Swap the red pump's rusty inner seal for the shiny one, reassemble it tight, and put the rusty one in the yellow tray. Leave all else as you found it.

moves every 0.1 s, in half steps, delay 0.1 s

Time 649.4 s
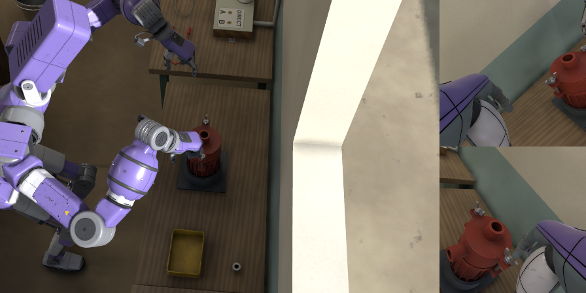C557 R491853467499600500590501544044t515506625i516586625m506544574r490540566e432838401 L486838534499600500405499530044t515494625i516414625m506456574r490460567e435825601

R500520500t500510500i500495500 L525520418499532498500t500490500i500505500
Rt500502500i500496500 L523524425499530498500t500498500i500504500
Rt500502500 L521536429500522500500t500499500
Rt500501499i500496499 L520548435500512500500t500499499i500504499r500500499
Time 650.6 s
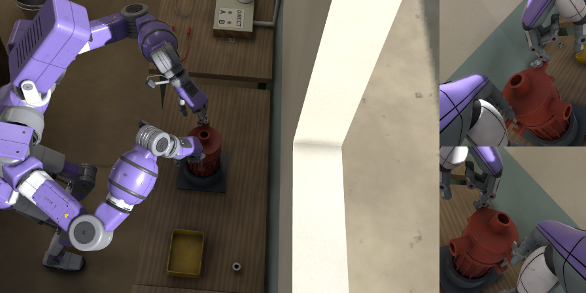C557 R491858467500600500590501544024t515519625i515574625m506543574r490540566e431841400 L494858506500600500417500556025t515481624i515426625m506456574r490460566e447835585

R519500487 L521498487
R538500478 L540498479e514490473
R545500495 L545498495
R545500518 L544500520
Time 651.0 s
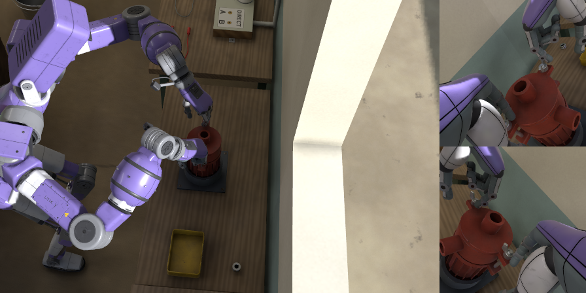C557 R496858464499600500590501544023t515519625i516571625m506543574r490540566e431840400 L499858503500600500417500556023t515481624i515428625m506456574r490460566e449834582

R524502545i499505501 L525502541
R496502553 L501502552i499497501
R467500540i500505501 L473500542
R449498516 L454500522
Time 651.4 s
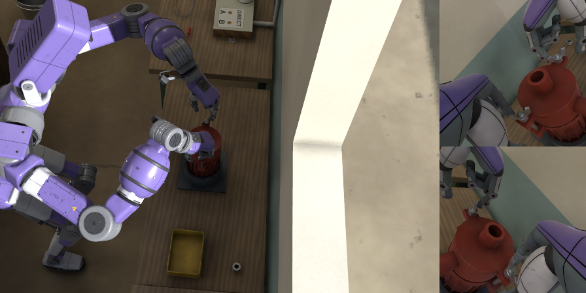C557 R498858473500600500590501543026t515519625i514577626m506543574r490540566e436840406 L501858512500600500417500556027t515481624i515421626m506456574r490460566e446835587

R452498486 L452498492
R470498462i501496499 L464498468i501506499
R498500451i501493499 L489498453i501507499
R527500454i500491499 L511500449i502507499
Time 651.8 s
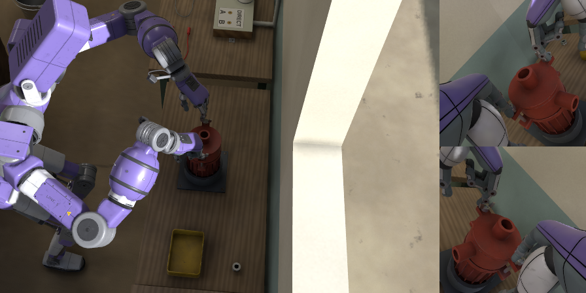C557 R491858469500600500590500544028t515519625i516580626m506543574r490540566e432841402 L495858509500600500417500555026t515481624i513423625m506456574r490460566e445835588

R544500478i499493499 L533500466
R553500504i498497499 L549502490
R538502532e528490533 L544502522i500496501e499494502
R512504550i498505501 L527502544i500494501
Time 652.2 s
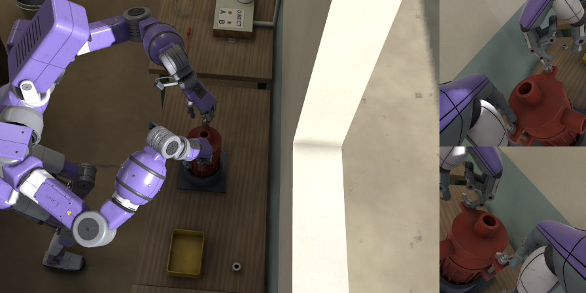C557 R499857466499600500590501544021t515519625i516568624m506543574r490540566e433841403 L501857504500600500417500556022t515481624i516432624m506457574r490460566e449834581

R482502547i499506501 L497500551i499494501
R459500533i500506501 L472500544i499497500
R449500503 L455500518
R458498473 L451500489i499503500
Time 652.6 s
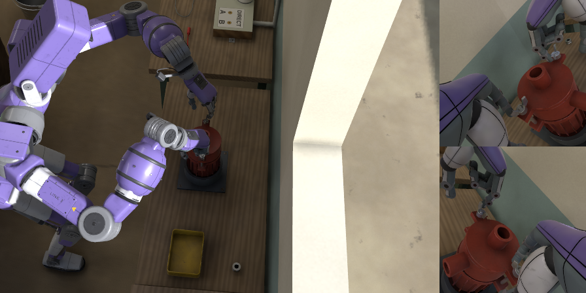C557 R495858474500600500590500544027t515519625i514578625m506543574r490540566e436840406 L500857513500600500417500556027t515481624i515421626m506456574r490460566e446834587

R485500454i501495500 L467498463i500506500
R513500452500500500500i501493500 L490498451i501507500
R537500467i500492500 L516500453i502507500
R552500488 L537502467i502503500
